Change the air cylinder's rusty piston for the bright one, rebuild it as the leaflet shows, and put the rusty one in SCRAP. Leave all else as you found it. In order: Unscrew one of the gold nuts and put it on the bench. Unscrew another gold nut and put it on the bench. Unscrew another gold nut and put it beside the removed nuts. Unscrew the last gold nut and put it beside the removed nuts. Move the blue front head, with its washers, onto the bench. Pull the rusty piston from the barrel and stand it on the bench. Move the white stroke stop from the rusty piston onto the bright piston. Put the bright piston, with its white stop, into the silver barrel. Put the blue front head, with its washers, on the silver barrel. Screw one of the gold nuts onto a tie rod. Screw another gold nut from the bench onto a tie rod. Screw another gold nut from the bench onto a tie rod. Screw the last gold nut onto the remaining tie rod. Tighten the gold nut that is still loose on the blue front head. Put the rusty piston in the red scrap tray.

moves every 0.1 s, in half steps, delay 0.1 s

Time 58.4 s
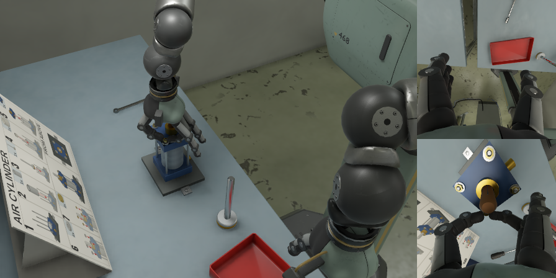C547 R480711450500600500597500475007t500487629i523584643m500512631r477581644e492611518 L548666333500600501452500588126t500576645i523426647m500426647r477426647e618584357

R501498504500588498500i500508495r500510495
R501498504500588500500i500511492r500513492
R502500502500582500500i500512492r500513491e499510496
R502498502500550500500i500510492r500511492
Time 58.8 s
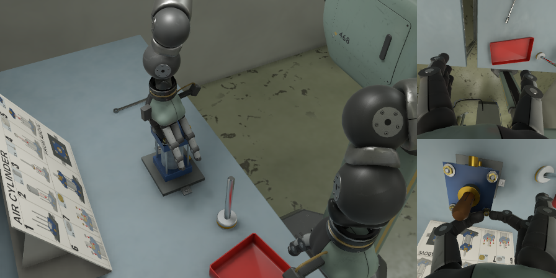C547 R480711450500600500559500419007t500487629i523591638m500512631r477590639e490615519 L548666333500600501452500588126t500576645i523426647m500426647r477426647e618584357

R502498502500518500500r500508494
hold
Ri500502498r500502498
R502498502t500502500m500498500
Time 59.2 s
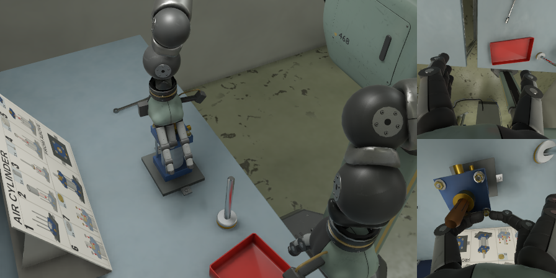C547 R480711450500600500539500408007t500487629i523601630m500512631r477601630e490615519 L548666333500600501452500588126t500576645i523426647m500426647r477426647e618585357

Rt500505500m500495500
Ri500501499m500495500
Rt500501499m500497498
R502500502500492500500t500502497i500497503m500495496r500497503
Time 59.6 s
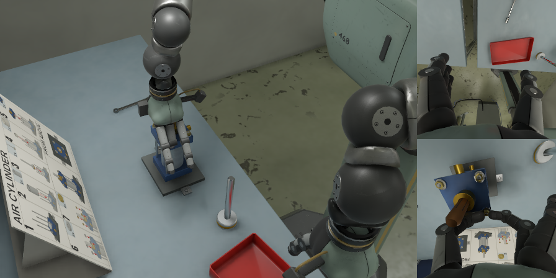C547 R480711450500600500539500408005t500488630i523602629m500511632r477602629e490614519 L548666333500600501452500588126t500576645i523426647m500426647r477426647e618585357

R502502502500454500500i500496504r500494505
R502500502500412500500t500505498i500494505m500493497e506480489
R502498502500392502500t500505498i500495504m500493497
R502498502500390502500t500506497i500496503m500492496r500495504
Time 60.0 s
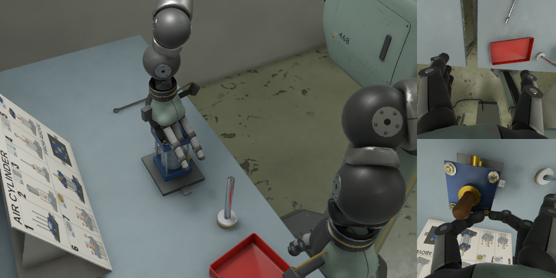C547 R480711450500600500575500434005t500488629i523598634m500511631r477597634e491612518 L548666333500600501452500588126t500576645i523426647m500426647r477426647e618584357

R502500502498390500500i500494504m500491495r500494504e511478488
R502500502500390500500
R502500502500390500500t500507496i500493504m500489494r500495503
R502500502500396500500t500508496i500493504r500494504
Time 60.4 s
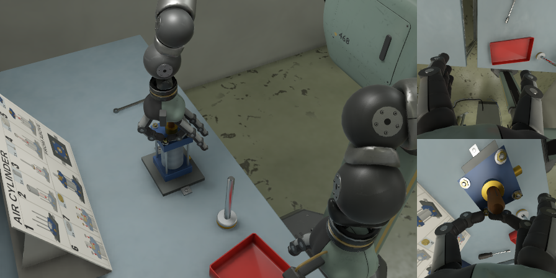C547 R480711450500600500599500512005t500488629i523591638m500511631r477591638e493607516 L548666333500600501452500588126t500576645i523426647m500426647r477426647e618585357

R502500502500436500500t500508495i500493504m500488493r500493504
hold
Rt500509495i500494503m500486492r500495503
R502500502498500500500i500494503r500495503
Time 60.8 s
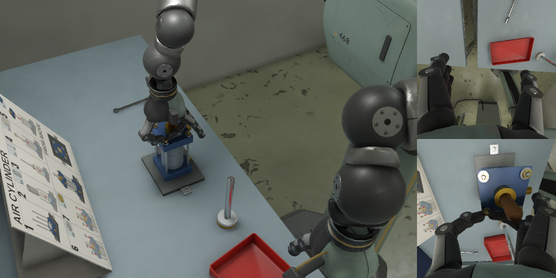C547 R480711450500600500587500549005t500488629i523584642m500511631r477584642e494604515 L548666333500600501452500588126t500576645i523426647m500426647r477426647e618585357

hold
hold
R502500502500502500500t500507496m500490494r500499500
R502500502502510500500t500502499i500501500m500496499r500501500
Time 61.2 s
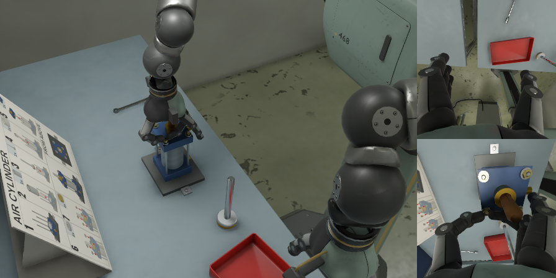C547 R480711450500600500587500549005t500488629i523579644m500511631r477580645e494604516 L548666333500600501452500588126t500576645i523426647m500426647r477426647e618585357

R502500502502544500500t500499500m500501500
R502500502500580500500
R502500502500594500500t500499500m500502500
R501500504500596500500t500499500
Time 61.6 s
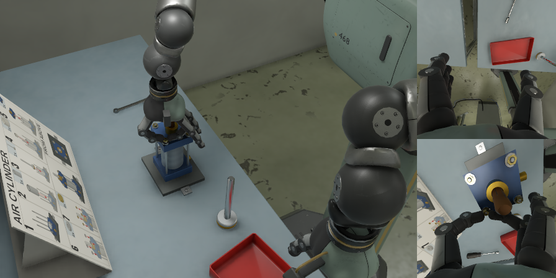C547 R480711449500600500600500509006t500487629i523581644m500511631r477581644e493607516 L548666333500600501452500588126t500576645i523426647m500426647r477426647e618585357

R501498504500596500500t500499500
R502498502500596500500e494518501
R502498502500596500500
R500498502500590500500i500509495r500507495
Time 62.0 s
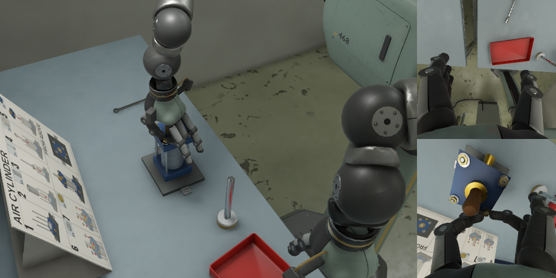C547 R480711450500600500580500440008t500486629i523580644m500512631r477581645e491612518 L548666333500600501452500588126t500576645i523426647m500426647r477426647e618584357

R499500504500556500500i500511494r500508495
Ri500513492r500511493
R502498502500502500500i500512492m500499500r500513491
Ri500510492r500512491
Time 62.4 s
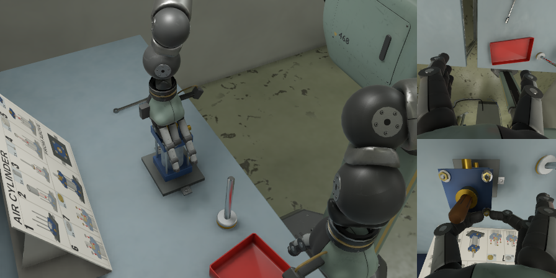C547 R480711450500600500555500416008t500486629i523592637m500512631r477590639e490615519 L548666333500600501452500588126t500576645i523426647m500426647r477426647e618584357

Rt500502500i500508493m500498500r500510492
Rt500505500m500495500
Rm500494500
Rt500500499m500499499
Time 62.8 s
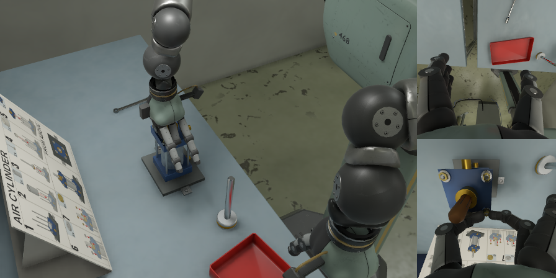C547 R480711450500600500555500416004t500488630i523602630m500510632r477602630e490615519 L548666333500600501452500588126t500576645i523426647m500426647r477426647e618584357

Rt500502497i500499501m500494495r500499501
Ri500496503r500496503
R502500502500494500500t500504498i500495504m500494497r500495504
R502498502500458500500i500495504m500493497r500494505
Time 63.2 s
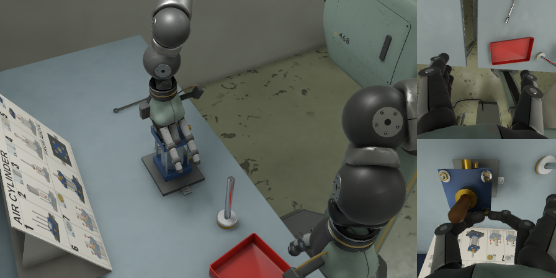C547 R480711450500600500555500417004t500488629i523600631m500510630r477599632e490615519 L548666333500600501452500588126t500576645i523426647m500426647r477426647e618584357

R502498502500418500500t500505498i500496503r500494505e506482489
R502500502500402502500t500505497i500495504m500492495r500494505
R502500502500400502500t500506497i500495504m500491495
R502500502500400500500i500494504m500490494e508480489
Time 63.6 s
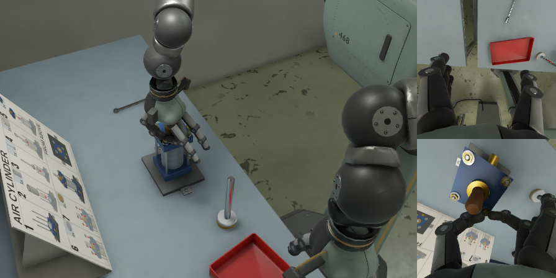C547 R480711450499600500593501463004t500488629i523594635m500510631r477593637e491611518 L548666333500600501452500588126t500576645i523426647m500426647r477426647e618584357

R502500502500402500500t500507496i500493504m500489494r500499500
R502500502500400500500i500493504r500499500
R502500502500406500500t500508495i500494504m500488493r500499500e511480488
R502500502500442500500
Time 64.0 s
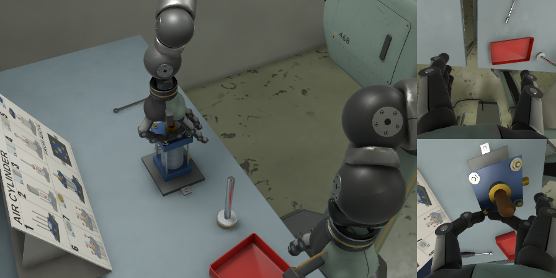C547 R480711450500600500593500537004t500488629i523587640m500510631r477588641e493607516 L548666333500600501452500588126t500576645i523426647m500426647r477426647e618584357

R502500502500480500500i500494503r500502499
Ri500494503
hold
Rt500506497m500490495r500501499
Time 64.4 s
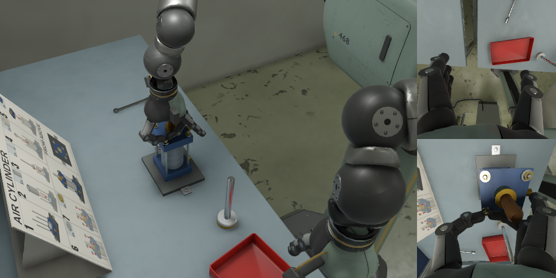C547 R480711450500600500585500552004t500488629i523580644m500510631r477588641e494605516 L548666333500600501452500588126t500576645i523426647m500426647r477426647e618585357

R502500502500502500500t500502499i500501499m500496499r500499501
R502500500500510500500t500499500i500503499m500501500
R502500500500540500500
R502500502500572500500t500499500
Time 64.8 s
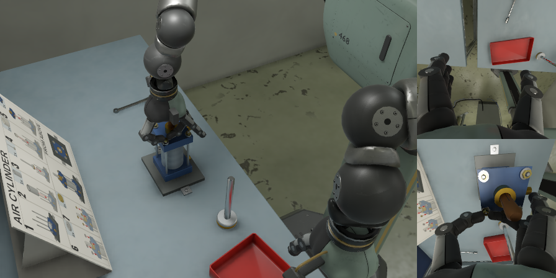C547 R480711450500600500589500546004t500488629i523581643m500510631r477587642e494605515 L548666333500600501452500588126t500576645i523426647m500426647r477426647e618585357

R499500504500586500500t500499500m500501500
R501500504500588500500t500499500m500501500e493516503
R502498502500588500500t500499500m500501500
R502498502500588500500
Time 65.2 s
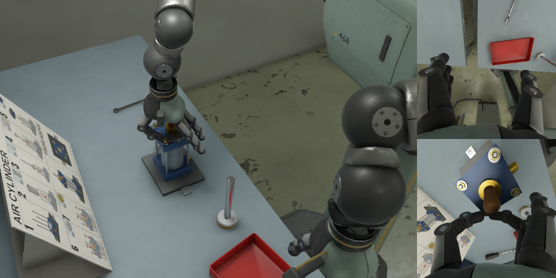C547 R480711450500600500599500483007t500487629i523582643m500511631r477587641e492609517 L548666333500600501452500588126t500576645i523426647m500426647r477426647e618585357

R502500502500588500500i500507496r500506496
R502498502500586500500i500512493r500508494
R500498502500588500500i500515490r500511492e495514503
R502500502500582500500i500509493
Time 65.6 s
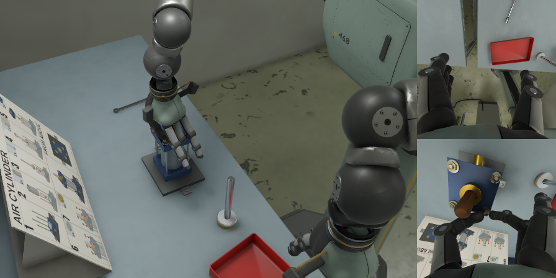C547 R480711449500600500567500426008t500486629i523591638m500512631r477592638e491614518 L548666333500600501452500588126t500576645i523426647m500426647r477426647e618584357

R502498502500550500500i500505496r500507494
R502498502500518500500i500504497r500506494
Ri500504497r500504497
Ri500504497r500507494
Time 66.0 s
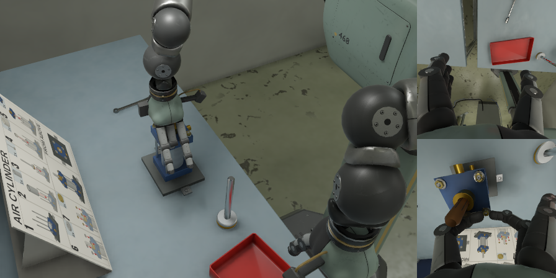C547 R480711450500600500540500408008t500486629i523598634m500512631r477597634e490615519 L548666333500600501452500588126t500576645i523426647m500426647r477426647e618584357

Rt500502500i500504496m500498500r500505495
Rt500505500m500495500
Rm500495500r500501499
Rt500501499m500498498
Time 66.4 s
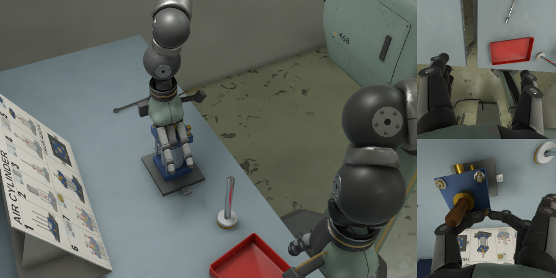C547 R480711450500600500540500408005t500487630i523599633m500511632r477602629e490615519 L548666333500600501452500588126t500576645i523426647m500426647r477426647e618584357

Rt500503497i500502498m500494496r500497503
Ri500501499r500494505
R502500502500492500500t500504498i500500499m500493497r500494505
R502500502500456500500t500505497i500499500m500493496r500494505
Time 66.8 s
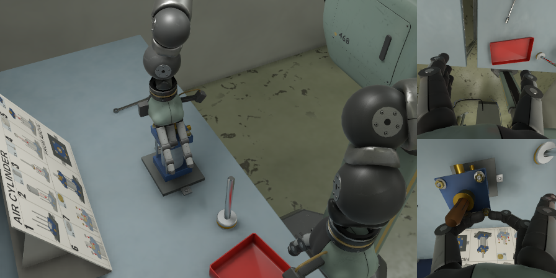C547 R480711450500600500541500409005t500487629i523597634m500510631r477599632e490615519 L548666333500600501452500588126t500576645i523426647m500426647r477426647e618584357

R502500502500418500500i500499500m500492496r500494505
R502500502498402500500e507478493
R502500502498398500500t500506496i500501499m500490495
R502500502500396500500
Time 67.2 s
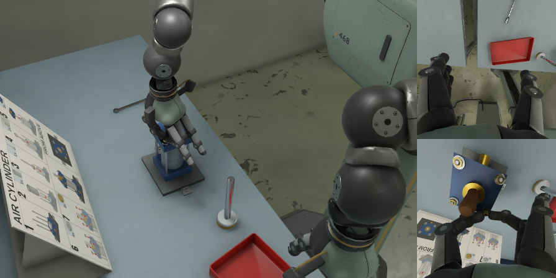C547 R480711450500600500586500449005t500487629i523591638m500510631r477593637e491612518 L548666333500600501452500588126t500576645i523426647m500426647r477426647e618584357

R502500502500406500500t500507496i500501499m500489494
R502500502500442500500
Rt500508495i500501499m500487493r500498501
hold
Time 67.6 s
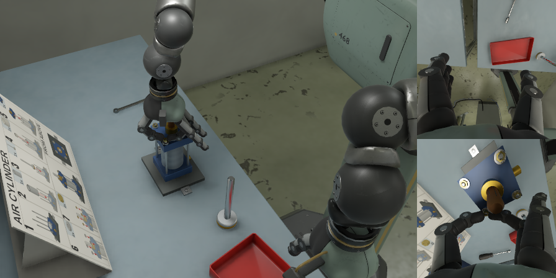C547 R480711450500600501600500502005t500487629i523588641m500510631r477592638e492609517 L548666333500600501452500588126t500576645i523426647m500426647r477426647e618585357

Rt500509495i500502499r500497502
Rt500507497m500490495r500497502
R502500502498502500500t500502499i500501499m500496499r500499500
R502500502498510500500t500499500m500501500r500501499
R502500502500544500500
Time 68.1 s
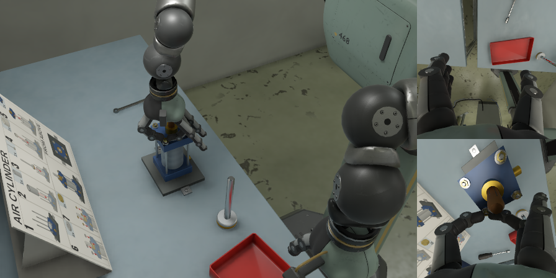C547 R480711450500600500600500501005t500487629i523588641m500510631r477588640e492609517 L548666333500600501452500588126t500576645i523426647m500426647r477426647e618584357

R500502502500574500500t500499500i500502499r500502499e495516497
R500500502500554500500t500499500
R502498502500520500500i500505497m500501500r500501499
hold
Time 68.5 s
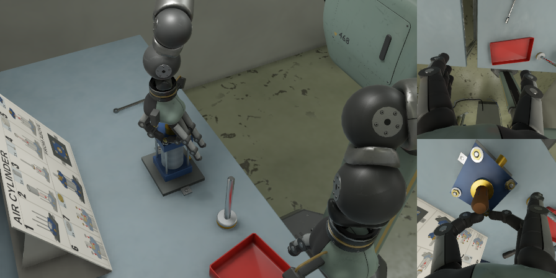C547 R480711449500600500593500464007t500486629i523585643m500511631r477591639e491611518 L548666333500600501452500588126t500576645i523426647m500426647r477426647e618584357

Ri500507495r500505496
Rt500502500i500515488m500498500r500512491
Rt500505500m500495500
Rt500505500m500495500r500507494
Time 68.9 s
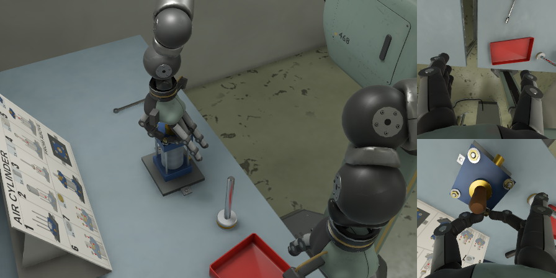C547 R480711450500600500593500463007t500486629i523591639m500512631r477596635e491611518 L548666333500600501452500588126t500576645i523426647m500426647r477426647e618584357

Rt500501499m500499499
Rt500502497i500504496m500495496r500499500
Ri500501499m500494495r500499501
Rt500503498i500499500m500494497r500498501
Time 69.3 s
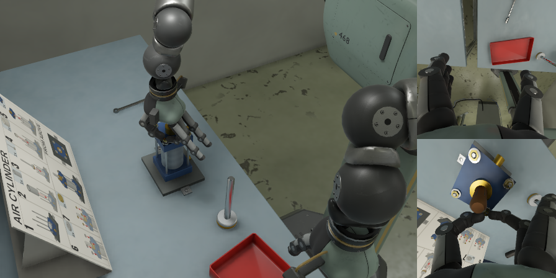C547 R480711450500600500593500463004t500488629i523598633m500510631r477599632e491611518 L548666333500600501452500588126t500576645i523426647m500426647r477426647e618584357

Ri500499501r500499501
R501496504500494500500t500504498i500499501m500494497r500497502
R501496504500464500500t500505498i500499500m500493497r500494504
R502498502500432502500i500498501m500492496r500494504
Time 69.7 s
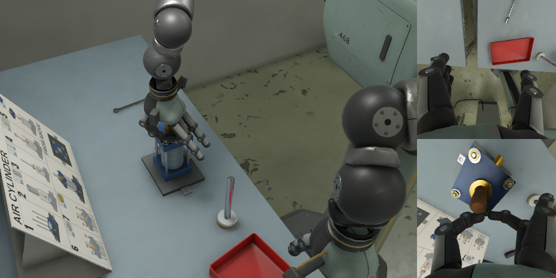C547 R480711450500600500593500465004t500488629i523595636m500510631r477597634e492611518 L548666333500600501452500588126t500576645i523426647m500426647r477426647e618584357

R502498502500418502500t500505497i500497502m500491495r500493504
R502498502500418500500t500506497i500493504m500490495r500493504e508480489
R502498502500416500500i500493504r500493504
R502498502500422500500i500493504r500493504
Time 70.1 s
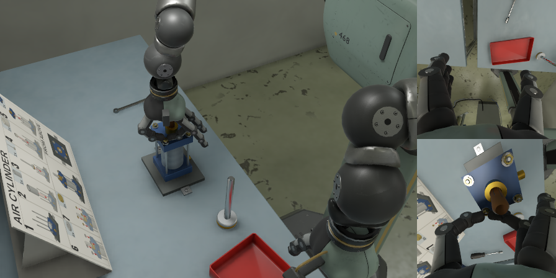C547 R480711450500600500598500521004t500488629i523591638m500510631r477588639e493607516 L548666333500600501452500588126t500576645i523426647m500426647r477426647e618584357

R502496502498452500500i500493504r500493504
R500492502498484500500i500493504r500494503
R500488502
R502486502
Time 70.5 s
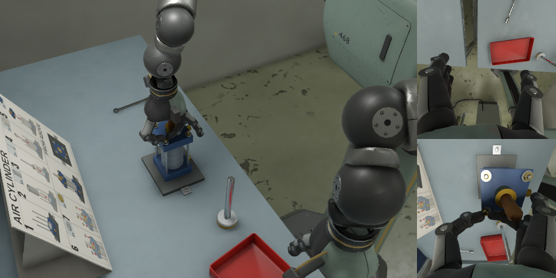C547 R480710450500600500583500555004t500488629i523582643m500509631r477580644e494605516 L548666333500600501452500588126t500576645i523426647m500426647r477426647e618584357

R502484502
R502482502
hold
hold
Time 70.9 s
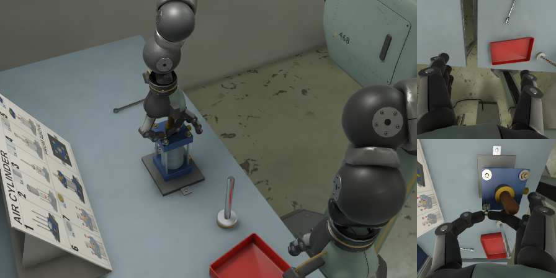C547 R480707450500600500583500555004t500488629i523579645m500509631r477579645e495603517 L548666333500600501452500588126t500576645i523426647m500426647r477426647e618584357

hold
hold
hold
R501470506
R498444510502500498500e516468503
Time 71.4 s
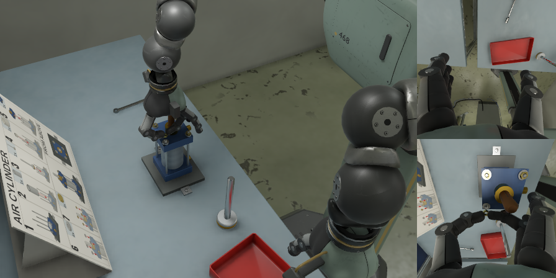C547 R480706450500600500583500555004t500488629i523579645m500509631r477579645e495603517 L548666333500600501452500588126t500576645i523426647m500426647r477426647e618584357

R496442518e516466509
R492454529500502498500
R485466546500502498500
R477480561503502496500
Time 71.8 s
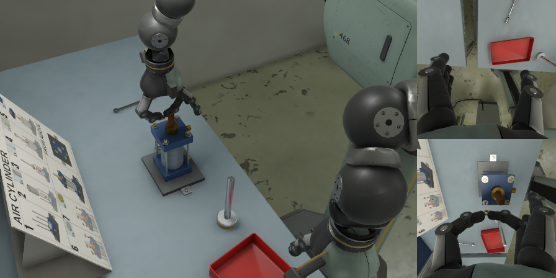C547 R479694454501600500584499554004t500488629i523579645m500509631r477579645e497596521 L548666333500600501452500588126t500576645i523426647m500426647r477426647e618584357

R470490576
R465496589503502496500
R463498599503502496500e504500560
R465500601503502496500e506500558
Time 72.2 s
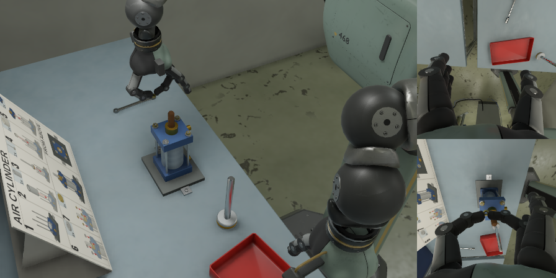C547 R472693471504600502585495553004t500488629i523579645m500509631r477579645e498596533 L548666333500600501452500588126t500576645i523426647m500426647r477426647e618584357

R466500597503502496500
R465502593503502496500
R469512581503502496500
R476524567
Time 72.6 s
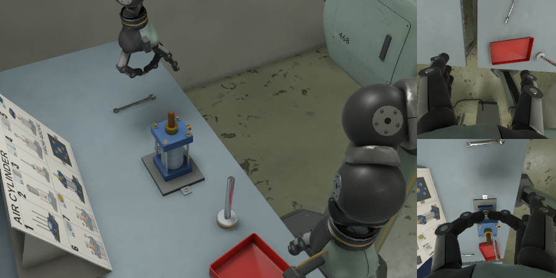C547 R464693492507600503585492552004t500488629i523579645m500509631r477579645e499596547 L548666333500600501452500588126t500576645i523426647m500426647r477426647e618584357

R481538553502500498500e488536520
R486552540505502497500
R492568527e478550500
R495580513502502498500e474560497
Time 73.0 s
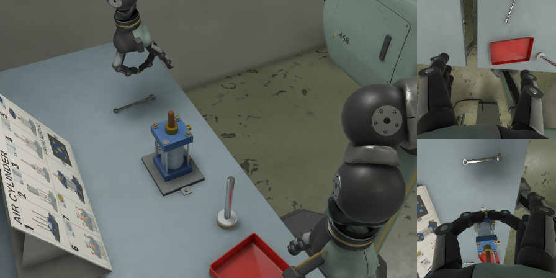C547 R460703503510599506585489551004t500488629i523579645m500509631r477579645e497603552 L548666333500600500452500588126t500576645i523426647m500426647r477426647e618585357

R501592506503502496500e473568490
R502600502e473570480
R502604500500502498500e476572477
R502600500501502496500e480572478
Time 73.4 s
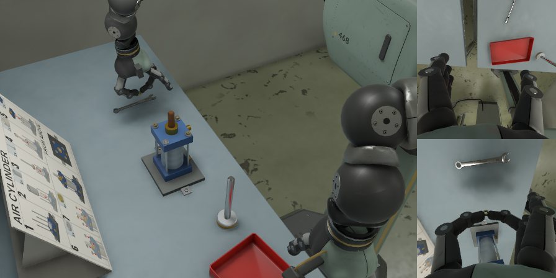C547 R459725504512599507586486550004t500488630i523579645m500509631r477579645e492617551 L547666333500600500452500588126t500576645i523426647m500426647r477426647e618584357

R502592500e484572478
R502576500500502498500e489564482
R502558500
R504542501
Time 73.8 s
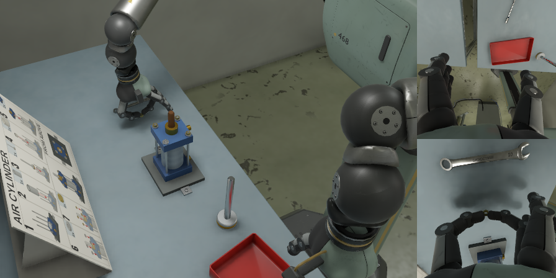C547 R459744504515598508586483548004t500488630i523579645m500509631r477579645e489632547 L547666333500600500452500588126t500576645i523426647m500426647r477426647e618585357

R502520500
hold
hold
hold
hold
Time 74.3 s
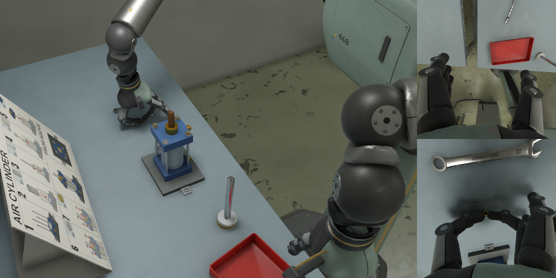C547 R459748504515599508586483548004t500488630i523579645m500509631r477579645e488636546 L548666333500600500452500588126t500576645i523426647m500426647r477426647e618585358

hold
R502498500
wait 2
R502500500
R502502500
R502506500
R502508500
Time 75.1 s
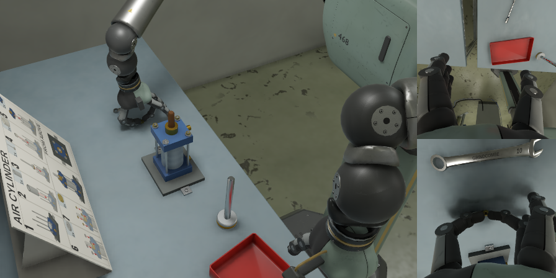C547 R459749504515599508586483548004t500488630i523579645m500509631r477579645e488636546 L548666333500600500452500588126t500576645i523426647m500426647r477426647e618585358

R502508500
R502498500
hold
hold
